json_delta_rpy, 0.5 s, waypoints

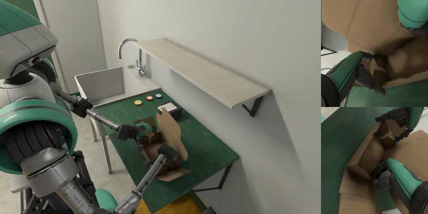R 469 -218 42, 32 -24 -92, 25 95 -17, 0, tips 14 39 123, 23 51 124, 4 51 123, -10 43 56, -22 42 51. L 441 -21 74, 21 30 -93, -97 -8 -24, 96, tips 15 14 122, 24 -106 124, 6 -107 126, -10 -40 67, -21 -39 60. Base. Camera 99 -642 807, 45 67 -59, 84 -53 5

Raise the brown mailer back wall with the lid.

{"right": {"position": {"x": -0.4, "y": -0.8, "z": -5.0}, "rotation": {"roll": -0.1, "pitch": 0.5, "yaw": 0.0}, "thumb": {"thumb_x": 3.7, "thumb_y": 30.1, "thumb_z": -15.0}, "index": {"index_x": -3.9, "index_y": -15.7, "index_z": -7.9}, "middle": {"middle_x": 0.9, "middle_y": -12.7, "middle_z": -7.1}, "ring": {"ring_x": -0.1, "ring_y": 0.3, "ring_z": -0.2}, "little": {"little_x": 0.6, "little_y": -0.8, "little_z": 0.8}}, "left": {"position": {"x": 6.1, "y": -0.5, "z": -13.5}, "rotation": {"roll": -1.2, "pitch": 10.5, "yaw": -0.2}, "thumb": {"thumb_x": 1.0, "thumb_y": -3.0, "thumb_z": 1.0}, "index": {"index_x": 0.0, "index_y": 0.2, "index_z": 0.1}, "middle": {"middle_x": 0.0, "middle_y": 0.2, "middle_z": 0.0}, "ring": {"ring_x": 0.3, "ring_y": -0.3, "ring_z": 0.2}, "little": {"little_x": 0.2, "little_y": 0.0, "little_z": 0.1}}, "base": {"forward": -0.2, "left": 0.0, "turn_left": 0.0}}
